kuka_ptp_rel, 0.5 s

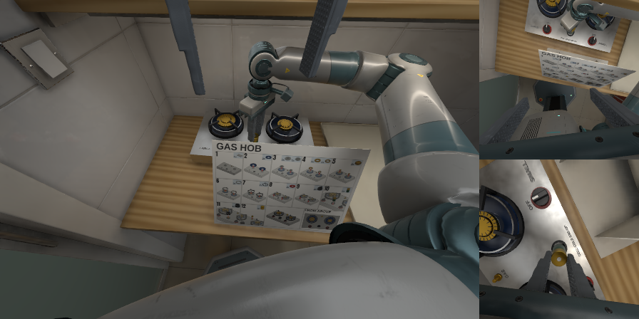R joints 89 43 -84 117 -88 95 40, 535 -197 150, 0 0 -100, -55 84 0, 32. L joints 130 2 -69 99 -46 100 -71, 309 -95 495, -1 -1 -100, 0 -100 1, 128. Torso joints 667. Base. Camera 126 -22 584, 57 -16 -80, -27 -96 0

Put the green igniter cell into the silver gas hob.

R: PTP_REL {A1 -2.57, A2 0.12, A3 -1.16, A4 0.05, A5 -2.99, A6 -1.76, A7 -0.23}
R: GRIP(18.7)
